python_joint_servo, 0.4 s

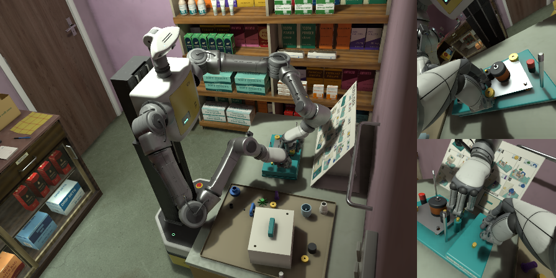R joints 30 32 -49 129 18 -79 63, 544 -36 62, 4 30 -95, 97 24 11, 5, tips 17 41 134, 26 61 136, 7 62 135, -11 43 71. L joints 74 35 -72 84 118 -90 -98, 570 70 50, -1 -1 -100, 93 36 -1, 29, tips 15 -27 134, 25 -73 135, 6 -72 135, -11 -44 68. Torso joints 666. Base. Camera 832 -1061 1168, -39 65 -65, 91 37 -18
right.servo_j([0.518, 0.564, -0.851, 2.245, 0.311, -1.374, 1.101])
right.gripper.move(0.005)
right.move_thumb(0.017, 0.041, 0.134)
right.move_index(0.026, 0.061, 0.136)
right.move_middle(0.007, 0.062, 0.135)
right.move_ring(-0.011, 0.043, 0.071)
left.servo_j([1.288, 0.606, -1.255, 1.459, 2.060, -1.574, -1.711])
left.gripper.move(0.029)
left.move_thumb(0.015, -0.027, 0.134)
left.move_index(0.025, -0.073, 0.135)
left.move_middle(0.006, -0.072, 0.135)
left.move_ring(-0.011, -0.044, 0.068)
torso.move(0.666)
base.move(0.000, 0.000, 0.000)

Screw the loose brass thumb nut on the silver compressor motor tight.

right.servo_j([0.544, 0.575, -0.830, 2.266, 0.380, -1.412, 1.096])
right.gripper.move(0.042)
right.move_thumb(0.014, 0.022, 0.135)
right.move_index(0.026, 0.072, 0.136)
right.move_middle(0.006, 0.092, 0.140)
left.servo_j([1.322, 0.661, -1.217, 1.522, 2.103, -1.584, -1.621])
left.gripper.move(0.032)
left.move_thumb(0.014, -0.027, 0.134)
left.move_index(0.026, -0.075, 0.135)
left.move_middle(0.007, -0.075, 0.135)
left.move_ring(-0.011, -0.044, 0.071)
